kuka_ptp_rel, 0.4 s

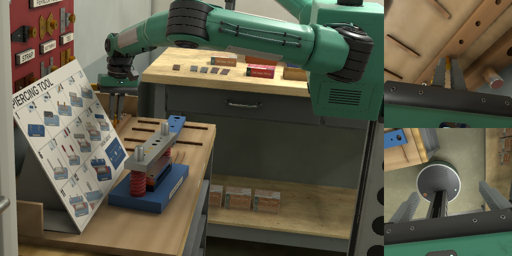R joints 120 51 -86 124 -59 101 -104, 411 -202 341, 0 1 -100, 0 -100 -1, 110. L joints 101 21 -116 77 -78 71 -6, 699 119 72, 5 3 -100, 85 52 6, 10. Torso joints 614. Base. Camera 254 1670 566, 13 -94 -31, -99 -16 6

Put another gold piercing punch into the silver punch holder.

R: PTP_REL {A1 -0.04, A2 -0.09, A3 -0.04, A4 -0.08, A5 -0.05, A6 -0.01, A7 -0.01}
L: PTP_REL {A1 -3.11, A2 -0.21, A3 3.50, A4 -8.12, A5 7.41, A6 4.86, A7 -8.66}
L: GRIP(0.0)
